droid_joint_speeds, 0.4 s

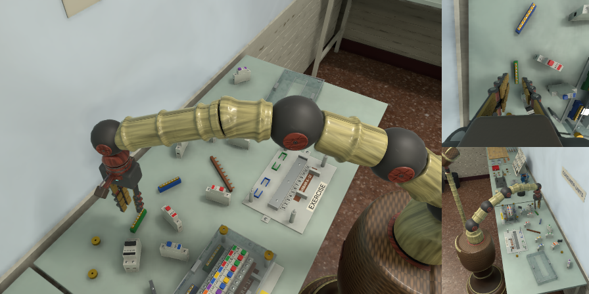R joints -13 54 8 46 0 71 103, 821 184 103, 0 -1 -100, -100 -1 0, 32. Torso joints 243. Base. Camera 390 632 975, 23 -63 -74, -94 -34 0

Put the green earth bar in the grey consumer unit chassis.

[0.00, 0.06, 0.06, 0.01, 0.00, -0.13, 0.00, 0.76, 0.000, 0.000, 0.000, 0.000]
